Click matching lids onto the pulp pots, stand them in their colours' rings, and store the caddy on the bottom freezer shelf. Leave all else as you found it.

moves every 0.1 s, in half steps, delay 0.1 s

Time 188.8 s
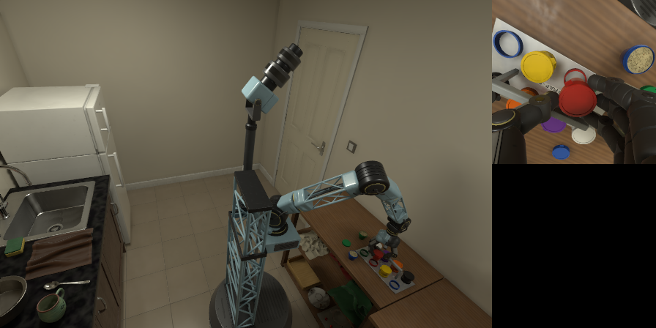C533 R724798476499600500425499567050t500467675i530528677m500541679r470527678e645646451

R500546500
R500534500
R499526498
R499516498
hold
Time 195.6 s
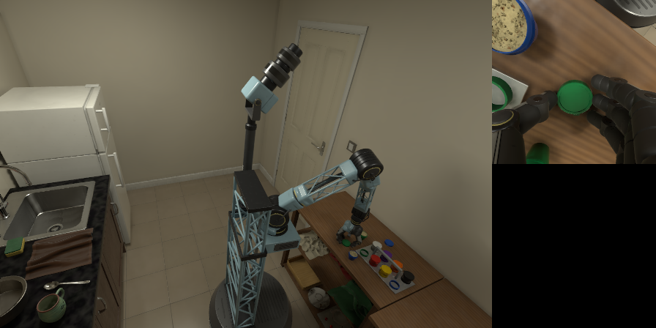C533 R695818514500600500424500565050t500464676i530532678m500537678r470532678e653647481

R511448504499502498500i500499500m500493499r500499500
R535428514499516498500
R565426525500532500500
R587442534501544502500
R598460540501548502500
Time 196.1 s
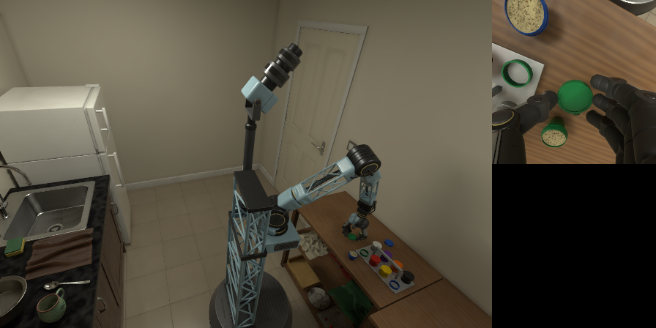C533 R704803518500600500435500576050t500464676i530531678m500538679r470531678e647641479

R604472542500550500500
R601478541500548500500
R581482530500540500500
R557490522499528498500
R530494512501514497500
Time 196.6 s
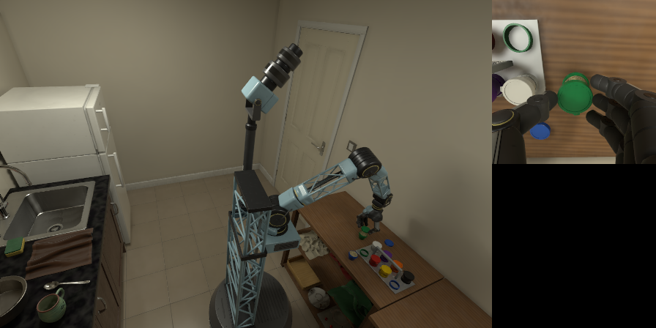C533 R728797528499600500471500596050t500464676i530531678m500538679r470531678e654648487

hold
hold
R497500499499500498500
hold
R500500500
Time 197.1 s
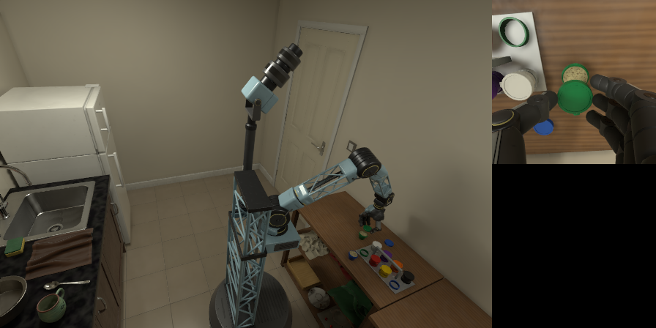C533 R731796529500600500475500597050t500464676i530531678m500538679r470531678e655649489

R500502500
R490516498
R480530496
R482536495
R487534495
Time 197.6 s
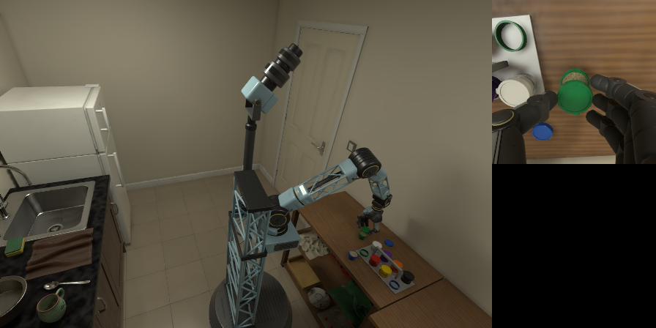C533 R728800528500600500475500597050t500464676i530531678m500538679r470531678e655650489

R494530496
R496528497
R500526500
R500522500
R500514500
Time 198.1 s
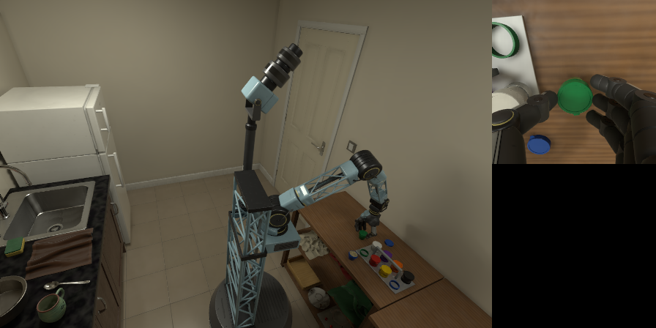C533 R727808528500600500475500597050t500464676i530531678m500538679r470531678e658653490

hold
hold
hold
Rt500508499i500498500m500491499r500498500
R499508498t500519495i500492498m500485497r500492498
Rt500531490i500486496m500478495r500486496
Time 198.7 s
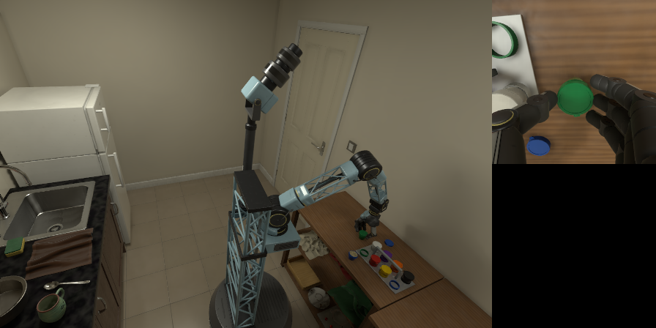C533 R727809527501600500475500597050t500464676i530530678m500538678r470530678e659654490

R499508498t500535486i500485495m500474493r500485495
Rt500534486i500489496m500470492r500487496
R498508501i500490498m500469492
Rt500533487
hold
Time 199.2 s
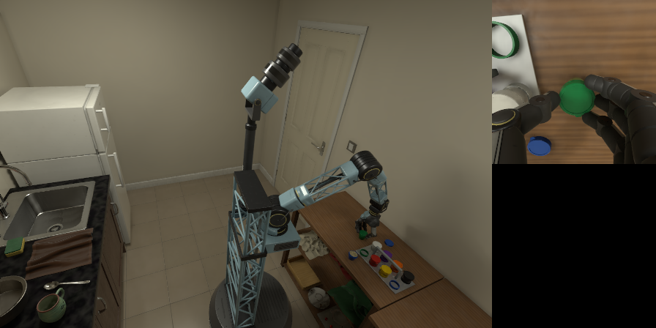C533 R727809527501600500475500597048t500468675i530523676m500540678r470524676e659654490

R500510500
R500514500
R499518498
R499522498
R500524500t500534486i500490496m500473494
R500524500
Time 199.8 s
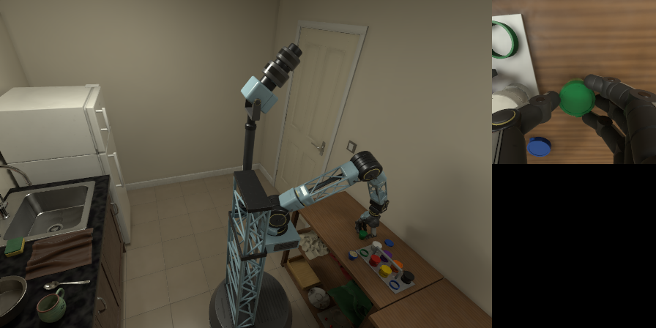C533 R727809527501600500475500597048t500468675i530522676m500540678r470524676e659654490

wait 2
R498520501t500518495i500495499m500486498r500494499
R498516501t500499500i500499500m500499500r500499500
R498514501t500499500i500499500m500499500r500499500
R498512501t500501500i500499500m500499500r500499500
R500508500t500499501i500505502r500504502
Rt500503500i500503502m500497499r500502501
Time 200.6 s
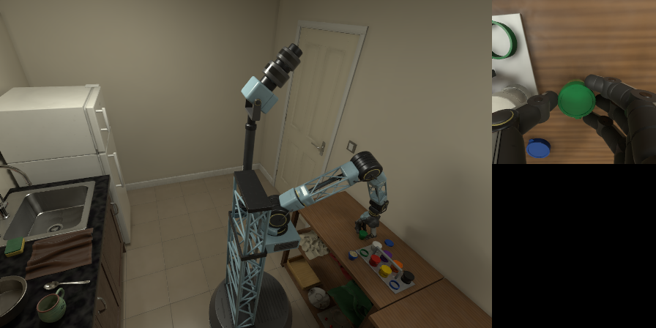C533 R727810527500600500475500597052t500465675i530523676m500541678r470526676e659655490

Rt500507499i500501501m500496499r500499500
Rt500508498i500497499r500496499
Ri500497500m500495500r500497500
Rt500507499m500494500
R500496500t500508499i500497500r500497500
R500474500t500510498m500492499r500496499
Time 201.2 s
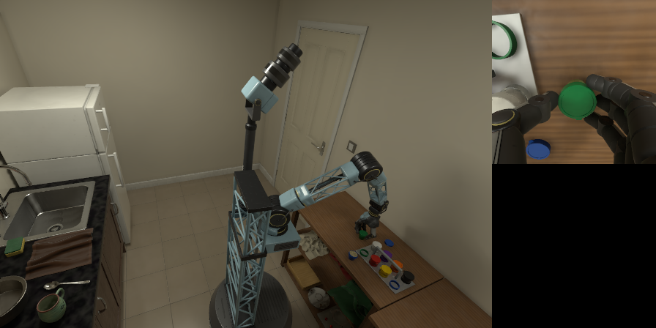C533 R727811527500600500475500597051t500467675i530525678m500541678r470527678e660655490

R497446495500502500500t500511498i500496499m500491499r500494499
R490424474500512500500i500495499
R482422447500524500500
R475436423501534502500
R468454409501542502500
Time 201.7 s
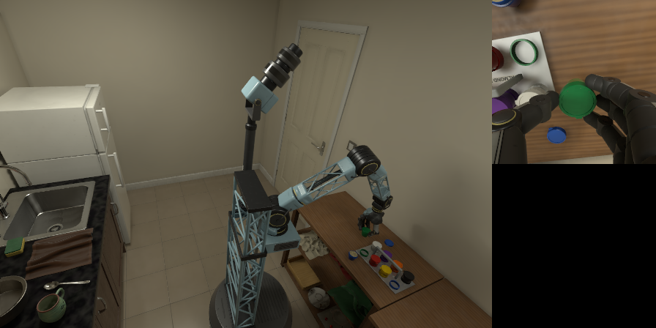C533 R725795520501600500487500599050t500467676i530524678m500541679r470527678e652645486

R465468402501546502500
R466476403498544501500
R473484420498536501500
R482490444500526500500t500508498i500498499r500501500
R490496469501514502500t500506498i500499499m500493498r500502500
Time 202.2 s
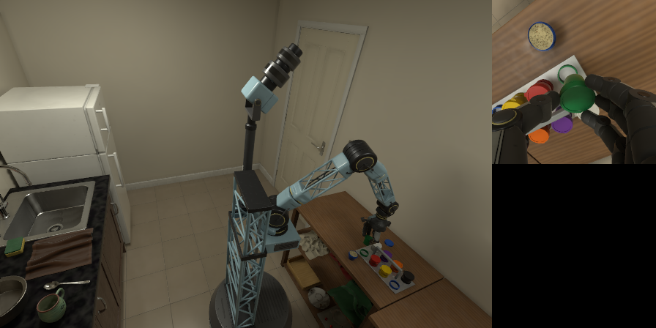C533 R717788497501600500523500597050t500468676i530524678m500542679r470523677e640635478

Rt500503499i500500499m500494499r500504501
R500500500498500501500m500493499
Rt500505499i500499500m500492499r500499500
Rt500509498i500497500m500490499r500497499
Rt500511497i500496500r500496499
